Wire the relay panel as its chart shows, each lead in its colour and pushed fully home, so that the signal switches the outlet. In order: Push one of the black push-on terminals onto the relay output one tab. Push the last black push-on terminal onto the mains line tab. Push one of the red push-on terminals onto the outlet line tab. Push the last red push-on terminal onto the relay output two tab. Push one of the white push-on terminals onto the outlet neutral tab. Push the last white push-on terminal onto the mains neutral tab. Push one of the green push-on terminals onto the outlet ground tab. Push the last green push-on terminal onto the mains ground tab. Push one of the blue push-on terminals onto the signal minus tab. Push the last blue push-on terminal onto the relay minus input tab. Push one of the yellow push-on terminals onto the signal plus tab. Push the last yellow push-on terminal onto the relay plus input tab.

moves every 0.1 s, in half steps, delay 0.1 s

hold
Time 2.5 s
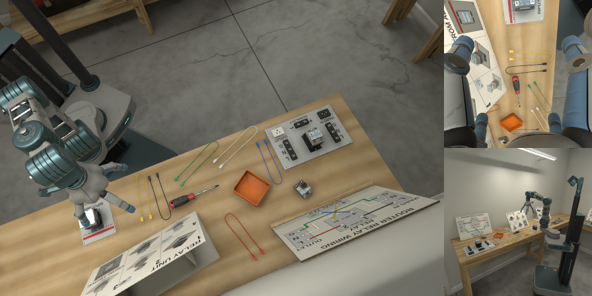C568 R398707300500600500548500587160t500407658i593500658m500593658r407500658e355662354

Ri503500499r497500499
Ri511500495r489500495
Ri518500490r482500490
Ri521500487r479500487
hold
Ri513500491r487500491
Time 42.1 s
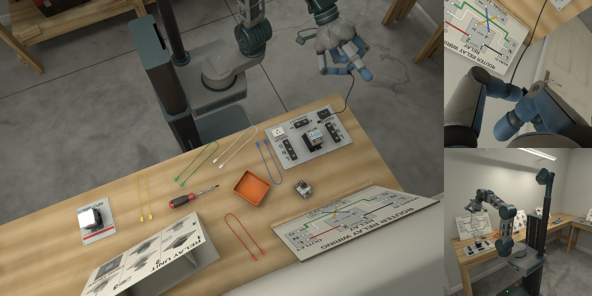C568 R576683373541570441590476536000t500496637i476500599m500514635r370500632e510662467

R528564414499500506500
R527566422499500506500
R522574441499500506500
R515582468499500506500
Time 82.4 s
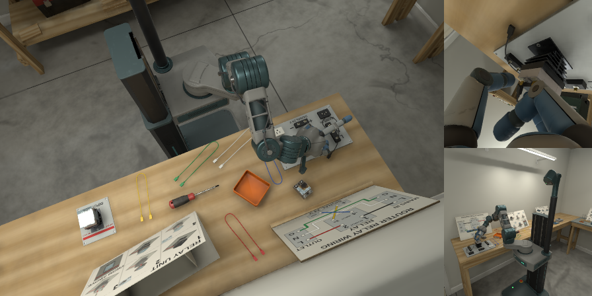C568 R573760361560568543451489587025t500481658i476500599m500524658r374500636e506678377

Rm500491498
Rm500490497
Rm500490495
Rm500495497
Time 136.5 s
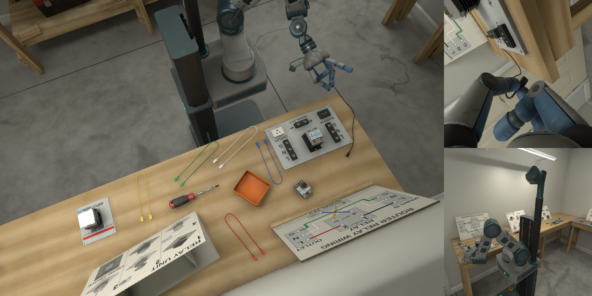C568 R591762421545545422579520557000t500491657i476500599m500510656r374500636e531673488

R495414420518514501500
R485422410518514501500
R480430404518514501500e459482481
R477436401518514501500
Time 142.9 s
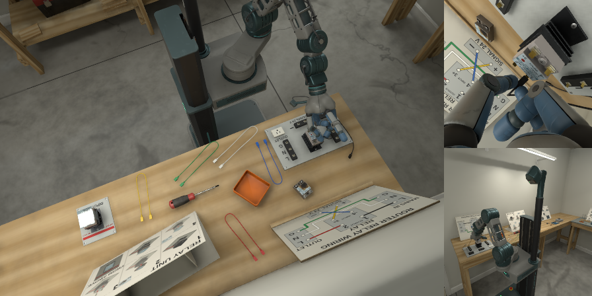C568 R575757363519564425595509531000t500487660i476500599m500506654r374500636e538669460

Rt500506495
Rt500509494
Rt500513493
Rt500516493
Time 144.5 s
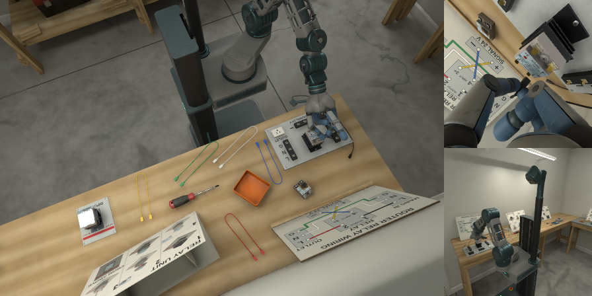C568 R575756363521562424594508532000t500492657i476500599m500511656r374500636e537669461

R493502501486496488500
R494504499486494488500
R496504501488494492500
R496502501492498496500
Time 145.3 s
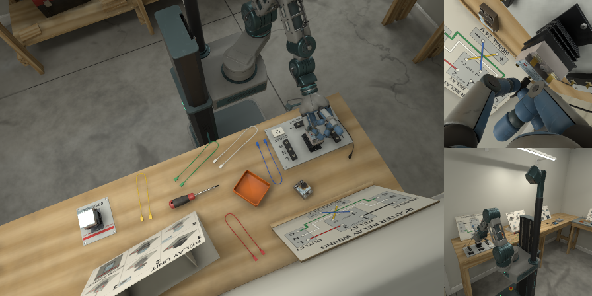C568 R574756363529550418593503535000t500492657i476500599m500511656r374500636e535669459

R500510500
R500510500
hold
hold
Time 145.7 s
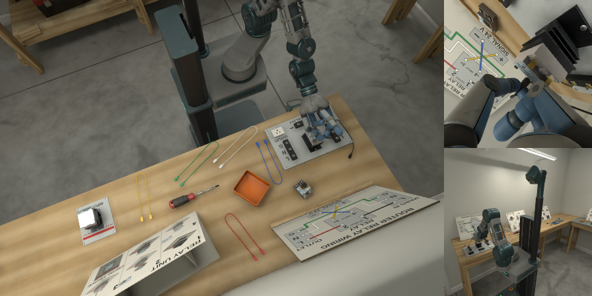C568 R574757363529549418593503535000t500493657i476500599m500511656r374500636e536670458

R498504501
R500498500
R500492500
R500488500
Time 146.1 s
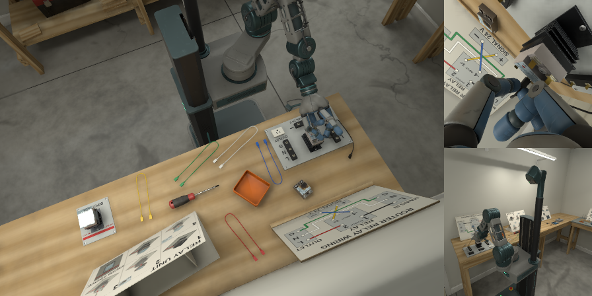C568 R574757363529550418593503535000t500493657i476500599m500512656r374500636e535670459

R500490500
hold
hold
R500500500
hold
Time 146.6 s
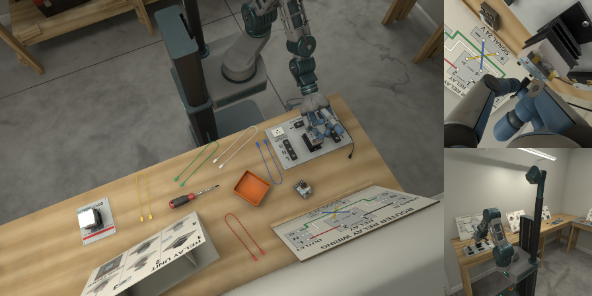C568 R574755363529550418593503535000t500493657i476500599m500512656r374500636e535669460

R500502500499496498500
R500504500496492498500
R497504500496492498500
Re501498492
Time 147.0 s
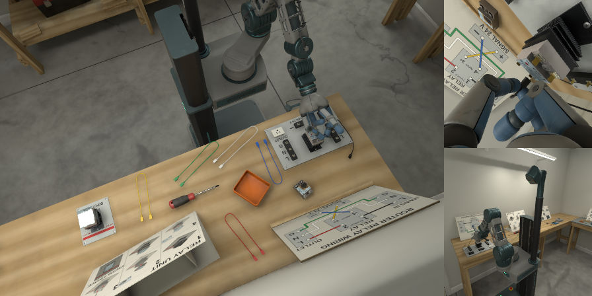C568 R574756363532548419592503539000t500493657i476500599m500512656r374500636e534669459

R498504501
R501506502
R500506500
hold
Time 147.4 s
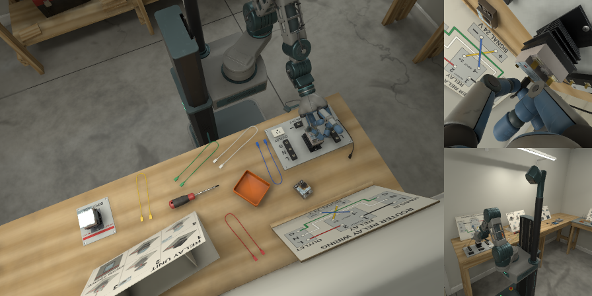C568 R574756363533548419592503540000t500493657i476500599m500512656r374500636e534669458

R502502496
R502502496
hold
R500502500
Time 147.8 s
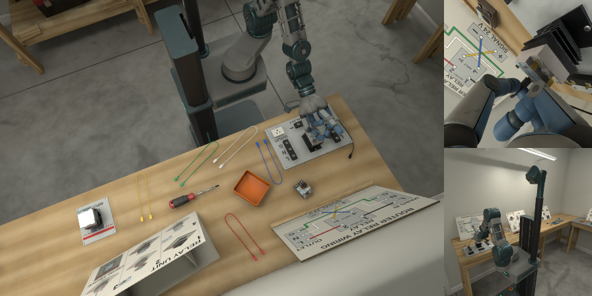C568 R574757363533548419592503540000t500493657i476500599m500512656r374500636e535669457

R500506503
R500508503
R500510500
hold
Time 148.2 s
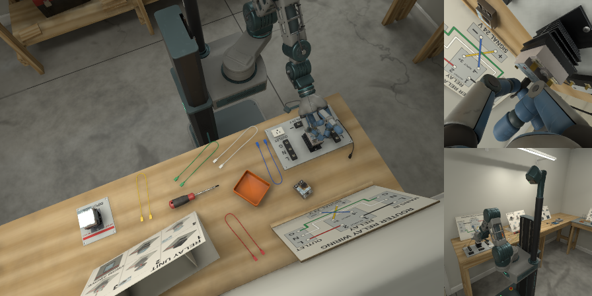C568 R574757363534547419592503540000t500493657i476500599m500512656r374500636e535669457

hold
hold
R500510503
R500514503
R500520503
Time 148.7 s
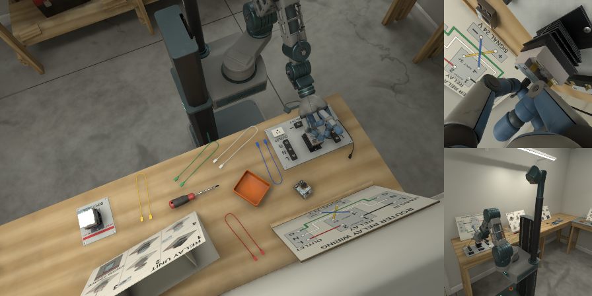C568 R574757363534547418592503540000t500493657i476500599m500512656r374500636e535670457

R500526503
R500532503503500500500t500496501
R500538503t500493502
Rt500492501
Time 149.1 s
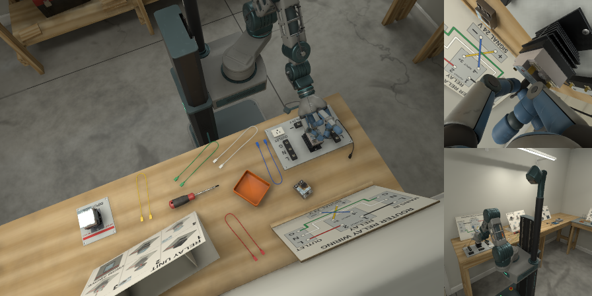C568 R574758363534546418592503540001t500492657i474500596m500512656r374500636e535670456

R502530499t500496500
R499508493t500504498
R498490491t500510497
R498490491
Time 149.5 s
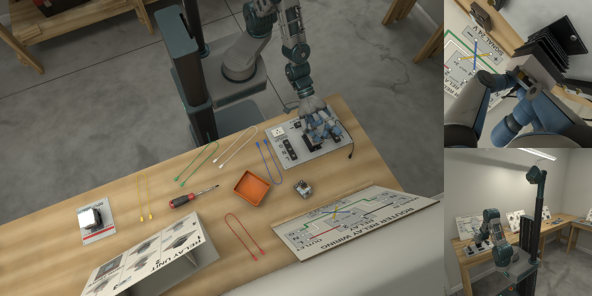C568 R574761364534549420591503540007t500484659i474500595m500509655r374500636e535671455

Rt500511497i501500501
Rt500514495
R499494493t500518493i500500499m500489494
Rt500520490
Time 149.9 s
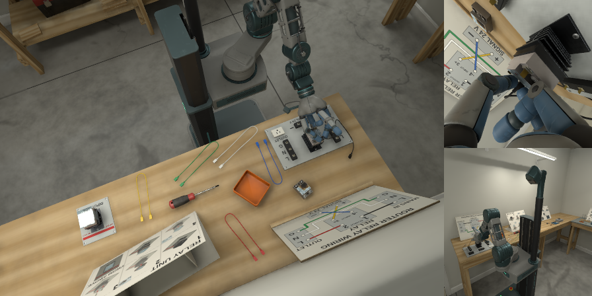C568 R574760364534549419592502540005t500487660i476500598m500511656r374500636e535670456

R501496494t500520487
R503500495t500516490i500500499
R503500495
R503500495t500498500
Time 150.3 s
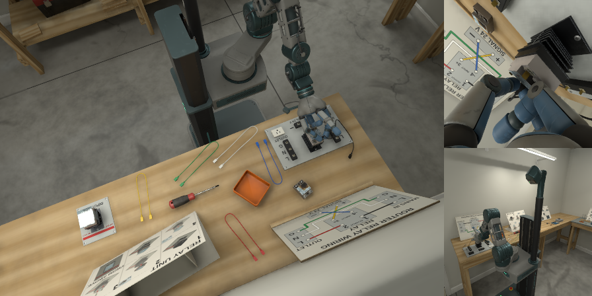C568 R573760364533548419592503539004t500492658i476500597m500515658r374500636e535670456

Rt500497499
R503500495t500497498
Rt500502497i500500501m500488494
Rt500504497i500500499m500492496
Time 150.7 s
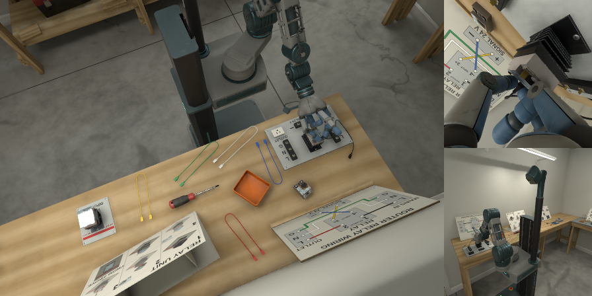C568 R574760364534548419592503540006t500486658i476500596m500511656r374500636e535670456

Rt500491498i500500501m500506500
Ri501500500
Rt500491498m500506500
Rt500495501i501500500m500506499
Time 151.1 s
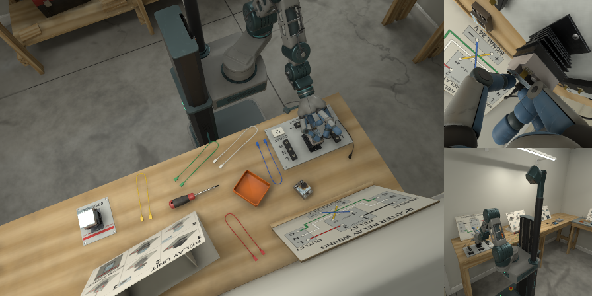C568 R574760364534548419592503540015t500480656i475500596m500514656r374500636e535670456

Rt500497504i499500500m500505500
Rt500502504m500503500
Rt500506503
Rt500507502
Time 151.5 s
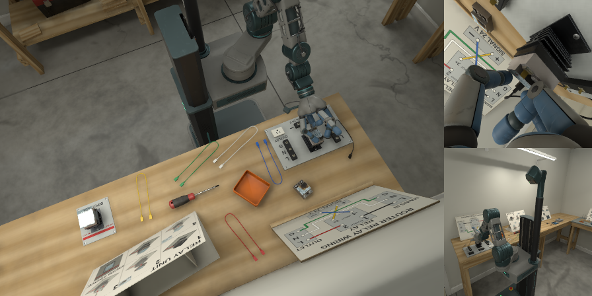C568 R574760364534548419592503540025t500476659i476500596m500520656r374500636e535670456

Rt500505500
Rt500501498
Rt500494497
Rt500495497
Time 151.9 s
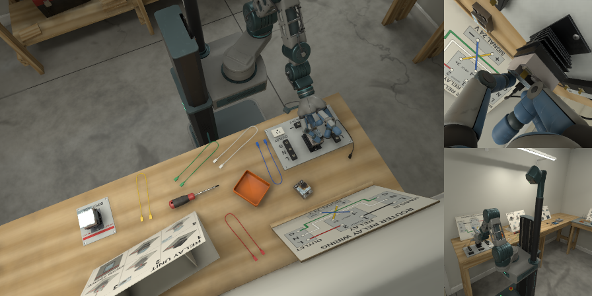C568 R574760364534548419592503540018t500483659i475500596m500520656r374500636e535670456

Rt500495499i501500500
Rt500494501
R500498497506504501500t500493503
R500498497514508502500t500493504
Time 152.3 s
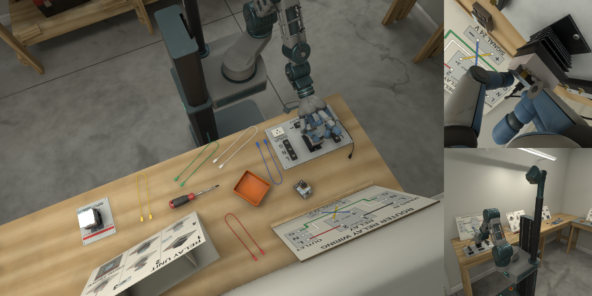C568 R574760364534548419592503540023t500478656i476500596m500520656r374500636e535670456

R502494499522512503500t500496504
R502492499530516502500t500502503
R502490499531520504500t500508500
R503492498529520505500t500513496
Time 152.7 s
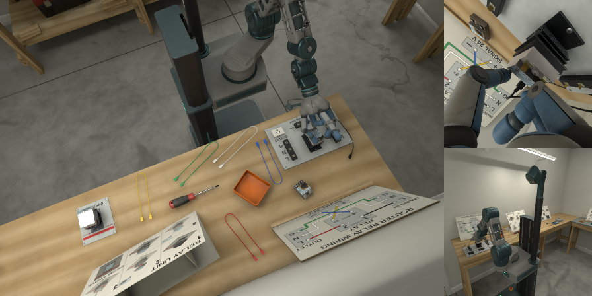C568 R574759364526560425595498532029t500472661i476500596m500520656r374500636e537668458

R503494498524516504500t500514493
R500494497515510503500t500507494
R499496498508506501500t500498499m500500501
Rt500493502
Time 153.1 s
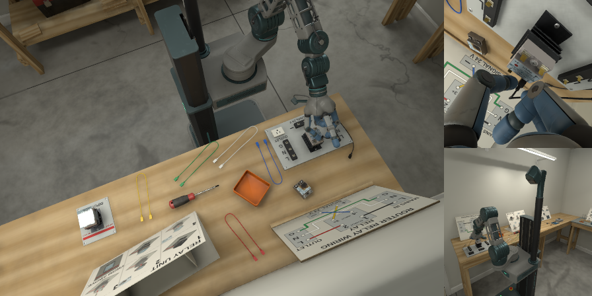C568 R574758363516573434598497520014t500487655i476500596m500520656r374500636e539667459

R500500500500500500500m500500501
Rm500500501
Rt500501501m500498501
Rt500510501m500490498
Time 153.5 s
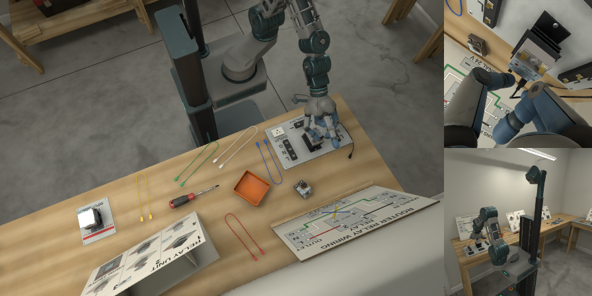C568 R574758363516574434598496519021t500481657i476500596m500520657r374500636e540667459

Rt500510500m500490497
Rm500489496
Rm500489495
Rt500503499m500489495
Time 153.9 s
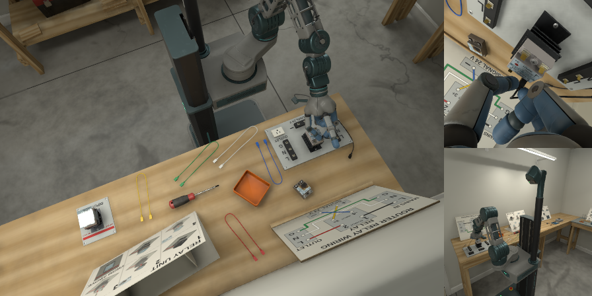C568 R574758363516574434598496519004t500489658i476500596m500512655r374500636e540667459

Rt500505499m500489495
R500500500t500506498
Rt500508497
Rt500509495
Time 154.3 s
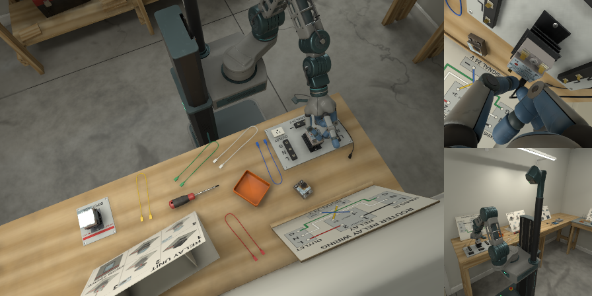C568 R574758363516574434598497519001t500489659i476500596m500509655r374500636e540667459

Rt500510494
hold
hold
R503502500
R504506502
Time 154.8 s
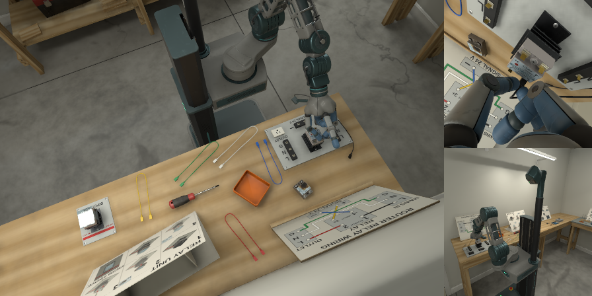C568 R574758363516574434598497519001t500490658i476500596m500510655r374500636e540667459

R504512502
R504518502t500501500
R502526503
R502528503t500502499
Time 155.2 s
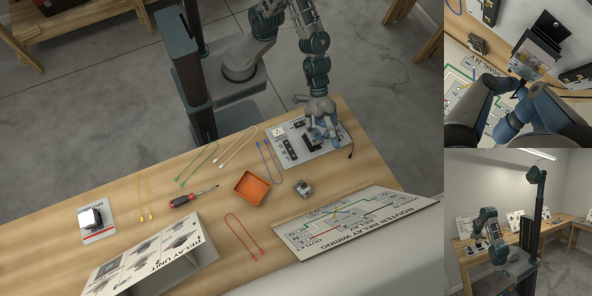C568 R574758363516573433598496519001t500490658i476500596m500509655r374500636e540667458

R500528503t500506497
R496522501t500511494
R494508502t500515491
R494498502
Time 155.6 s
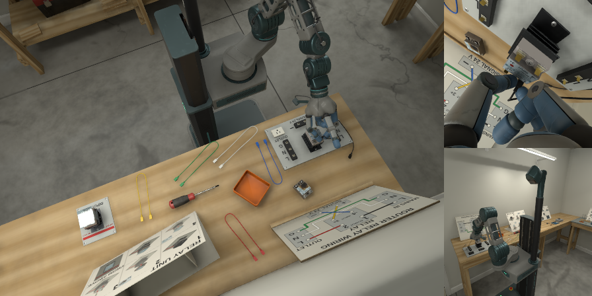C568 R575759363517572433598496520003t500486659i476500596m500508654r374500636e541667457

R497498502
hold
hold
Rt500502501
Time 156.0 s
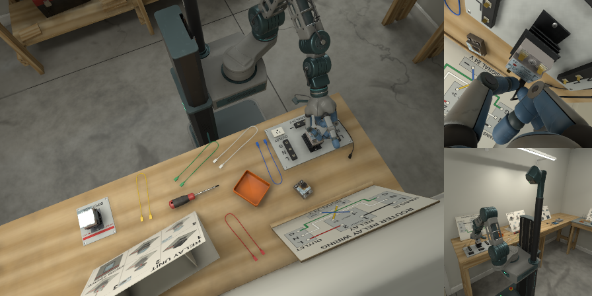C568 R574759363516573434598496520002t500490657i476500596m500510655r374500636e540667458

Rt500502502
R501502502t500504502
Rt500507499
R500502500t500510496
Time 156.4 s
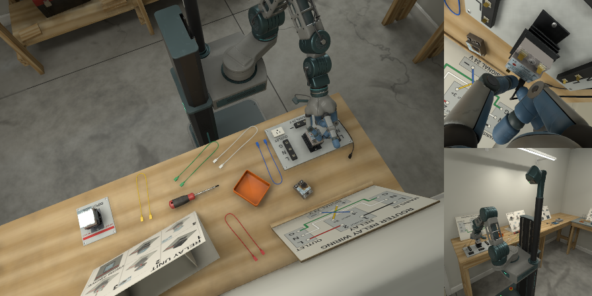C568 R574758364516574434598497520003t500488660i476500596m500509655r374500636e540667458

Rt500510493
hold
hold
Rt500489500m500506500
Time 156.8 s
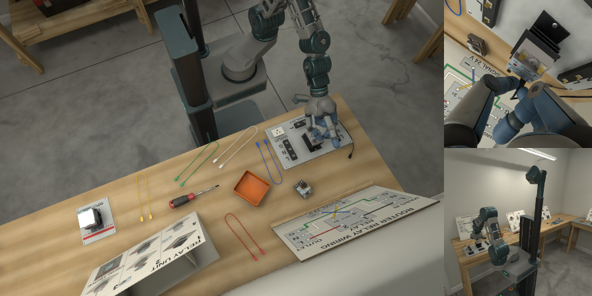C568 R574758363516574434598497519002t500489659i476500596m500510656r374500636e540667458

Rt500491499
Rt500491499
Rt500492500m500506500
R499498498t500497500m500507501
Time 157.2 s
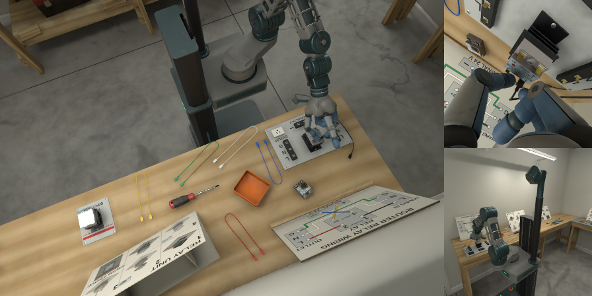C568 R575759364516574434598497520015t500481658i476500596m500515656r374500636e540667458

Rt500501500m500505501
Rt500504500
R500500500t500503500m500500501
Rt500501500
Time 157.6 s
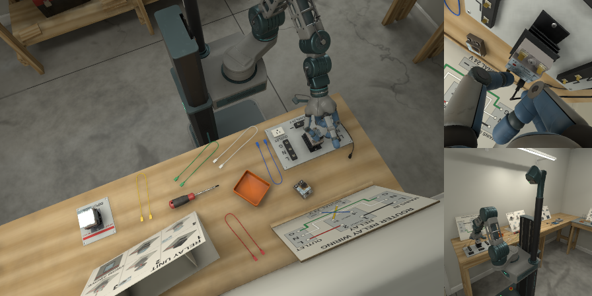C568 R574759363516574434598496519022t500479658i476500596m500520656r374500636e540667458

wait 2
R500500500498500501500
R501500502497500502500
R500498503497500502500
R500498503498500504500
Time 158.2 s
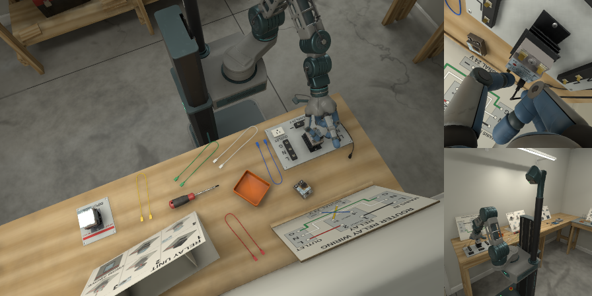C568 R575758364515573434598497520021t500480658i476500596m500520657r374500636e540667458

hold
R500500500498500501500
R500500500
hold
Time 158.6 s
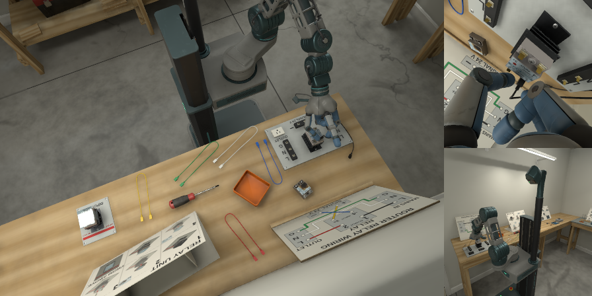C568 R575758364514573433598499520021t500480658i476500596m500520657r374500636e540667459

hold
Rt500510500m500490497
hold
Rm500490497
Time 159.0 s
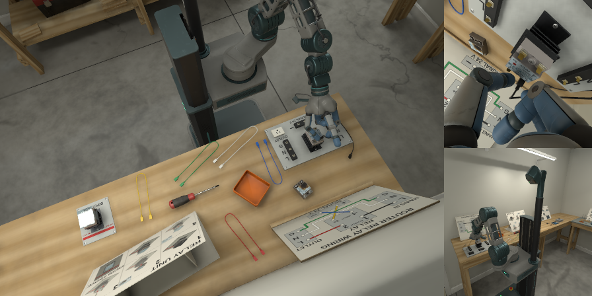C568 R575758364514572432598499520018t500482658i476500596m500519657r374500636e540667459

Rt500505499m500490497
Rt500506498m500490497
Rt500508497m500490496
Rt500509496m500489495
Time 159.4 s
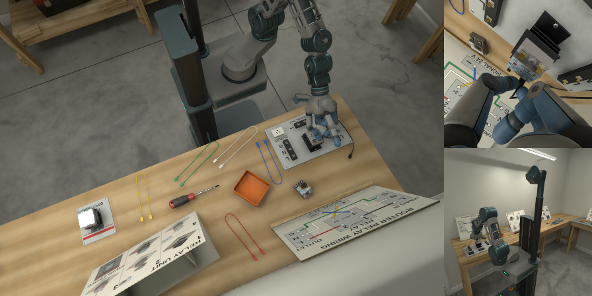C568 R574758364514572432598500520002t500489659i476500596m500509655r374500636e540667459

Rt500510494
Rt500511493
Rt500512491
Rt500512491
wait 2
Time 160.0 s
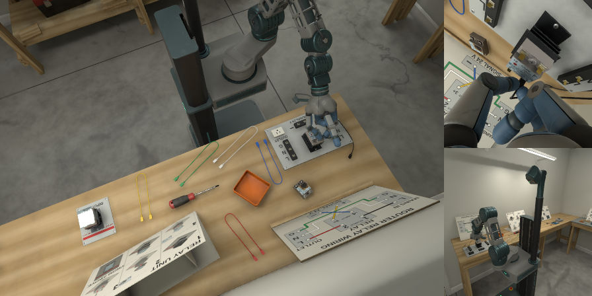C568 R574758364514572432598500520001t500490657i476500596m500509656r374500636e540667459

R502502499
R502504499
R502510499
R500516500
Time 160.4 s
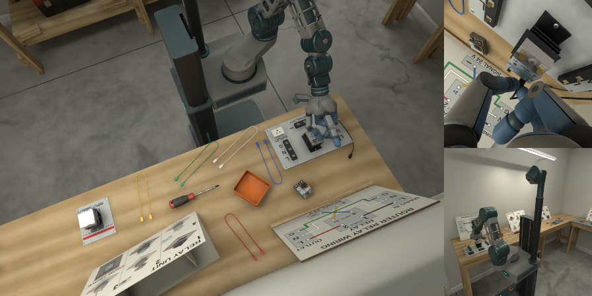C568 R574758364514572432598499520000t500490656i476500596m500509656r374500636e541667459

R501524502
R501528502t500500503
R501528502t500504502
R500526503t500508501
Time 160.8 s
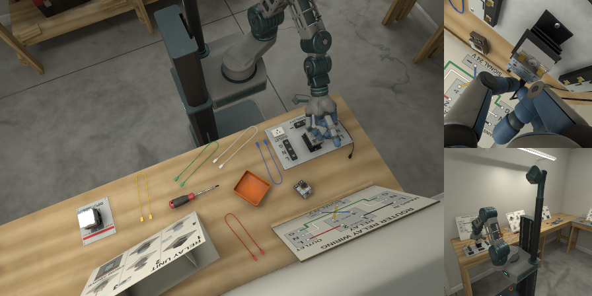C568 R575759363514571431598499520001t500489656i476500596m500509655r374500636e541667458

R496510501
R497496500t500516494
R499494498t500517490
Rt500511493
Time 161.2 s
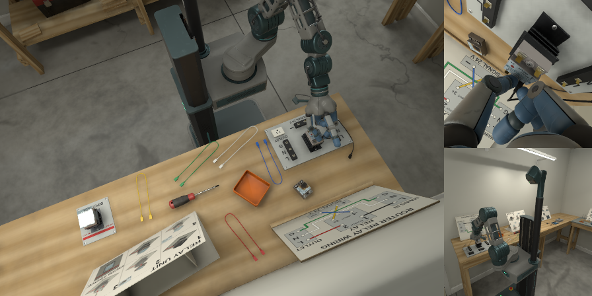C568 R575759364514572432598500520004t500487662i476500596m500510656r374500636e541667458

Rt500505495
Rt500502496
hold
Rt500506494
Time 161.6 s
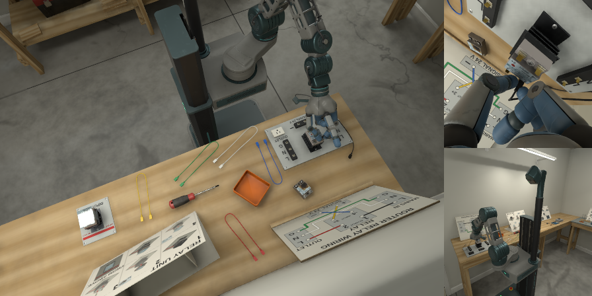C568 R575759364514572433598499520005t500486660i476500596m500510656r374500636e541667458

hold
R497500500
hold
hold
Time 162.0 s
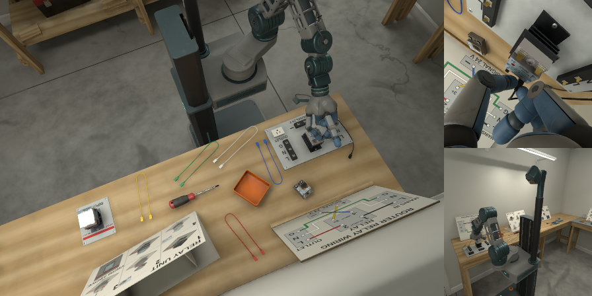C568 R575759364514572432598499520004t500486657i476500596m500509656r374500636e541667458

Rt500492500m500506500
Rt500489500
Rt500489499m500506500
Rt500497500m500506500
Rt500503500m500507500
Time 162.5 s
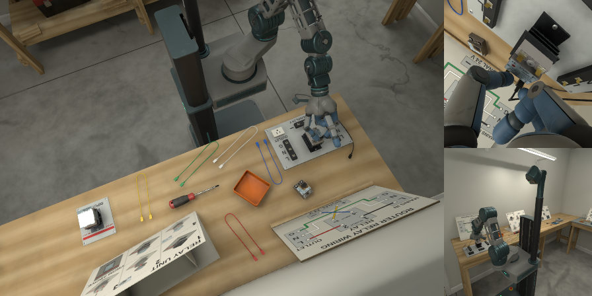C568 R574759364514572432598499520018t500477657i476500596m500514655r374500636e541667458

Rt500509502
Rt500506501m500503501
Rt500502500
Rt500498500m500500502
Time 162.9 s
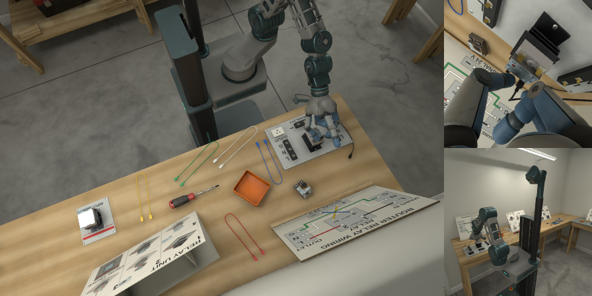C568 R575759364514572432598499519019t500482658i476500596m500520656r374500636e541667458

hold
Rt500498500
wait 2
R500498500
hold
R500496500
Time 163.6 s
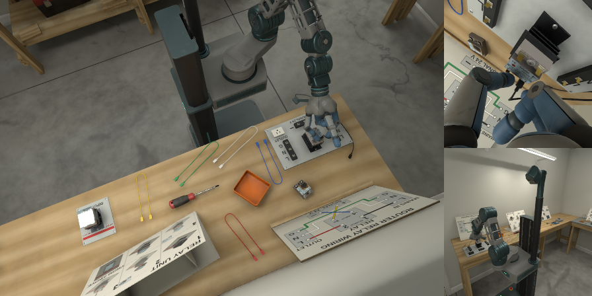C568 R575759364514572432598499520021t500480657i476500596m500520658r374500636e541667458

R500496500
hold
hold
hold
Rt500511500m500489497
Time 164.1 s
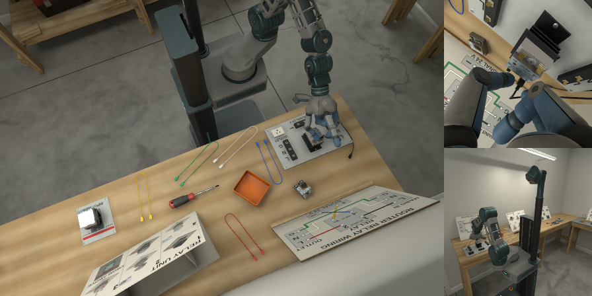C568 R575758364514572432598499520021t500480657i476500596m500520658r374500636e541667459

hold
Rt500509500m500489497
Rt500505499m500489495
Rt500506498m500488494
